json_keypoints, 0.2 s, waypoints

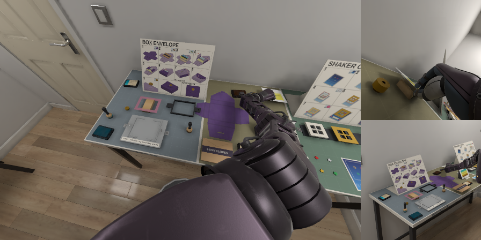R 313 -748 41, -7 -70 -71, -7 -70 71, 3, tips 13 31 105, 18 46 106, 3 46 106, -11 43 103, -23 47 92. Base. Head -29 57. Camera 111 -37 587, 47 -26 -84, -48 -88 0
{"arm": {"points": [322.3, -663.7, 125.9, 314.2, -740.1, 33.0, 312.6, -756.1, 49.1], "thumb": [12.6, 30.9, 105.4], "index": [17.8, 46.5, 106.3], "middle": [3.4, 46.0, 106.0], "ring": [-10.6, 43.2, 102.7], "little": [-23.3, 46.8, 91.7]}, "base": [0.0, 0.0, 0.000], "head": [-0.497, 1.000]}

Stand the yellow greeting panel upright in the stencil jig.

{"arm": {"points": [322.0, -670.5, 151.2, 313.9, -747.9, 59.2, 312.4, -762.0, 73.4], "thumb": [13.6, 38.9, 102.3], "index": [17.8, 42.3, 104.7], "middle": [3.4, 44.3, 105.4], "ring": [-10.6, 40.2, 101.9], "little": [-23.3, 42.7, 91.7]}, "base": [0.4, 0.0, 0.000], "head": [-0.502, 0.994]}
